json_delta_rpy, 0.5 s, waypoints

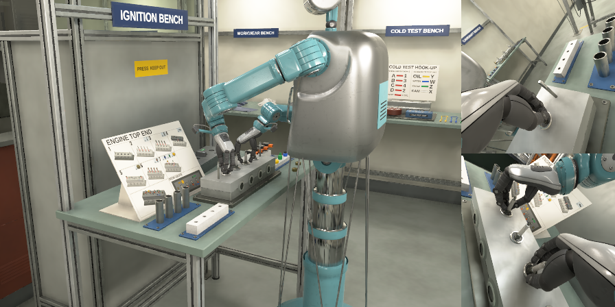R 364 -24 106, 0 -1 -100, 86 51 0, 22, tips 15 28 125, 24 66 125, 7 65 126. L 366 151 108, 0 0 -100, 88 -47 0, 0, tips 22 -43 123, 23 -53 125, 6 -57 125. Base. Camera -393 1513 572, 46 -85 -25, -88 -47 0

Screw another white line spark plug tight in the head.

{"right": {"position": {"x": 1.7, "y": -0.4, "z": 0.7}, "rotation": {"roll": 0.7, "pitch": 0.5, "yaw": 38.4}, "thumb": {"thumb_x": 0.0, "thumb_y": 0.1, "thumb_z": 0.0}, "index": {"index_x": 0.5, "index_y": 0.4, "index_z": 0.0}, "middle": {"middle_x": -1.0, "middle_y": -0.2, "middle_z": -0.4}}, "left": {"position": {"x": -0.1, "y": -1.2, "z": -1.3}, "rotation": {"roll": -0.1, "pitch": 0.0, "yaw": 0.0}, "thumb": {"thumb_x": -3.2, "thumb_y": -14.7, "thumb_z": -6.2}, "index": {"index_x": -1.8, "index_y": 8.6, "index_z": -3.6}, "middle": {"middle_x": -1.0, "middle_y": 7.3, "middle_z": -3.3}}, "base": {"forward": -0.1, "left": 0.0, "turn_left": 0.0}}
